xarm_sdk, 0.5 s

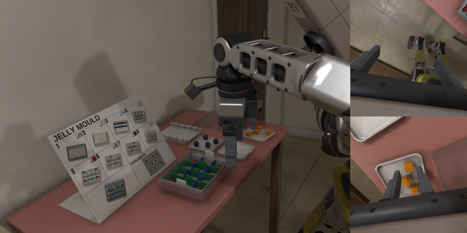R 315 -406 54, 0 0 -100, 84 -54 0, 31. L 288 282 315, 0 0 -100, 0 -100 0, 110. Base. Camera 211 890 647, 29 -88 -38, -96 -28 -8
right.set_servo_cartesian([314.9, -406.0, 54.2, -179.8, 0.1, 57.2])
right.set_gripper_position(242)
left.set_servo_cartesian([288.1, 281.8, 315.4, 180.0, 0.0, -0.1])
left.set_gripper_position(850)
base.move(0.0, 0.0, 0.0)

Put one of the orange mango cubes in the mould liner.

right.set_servo_cartesian([316.1, -405.6, 27.5, -179.9, 0.0, 58.6])
left.set_servo_cartesian([288.3, 281.7, 315.3, 180.0, 0.0, -0.1])
base.move(0.2, 0.1, 0.0)
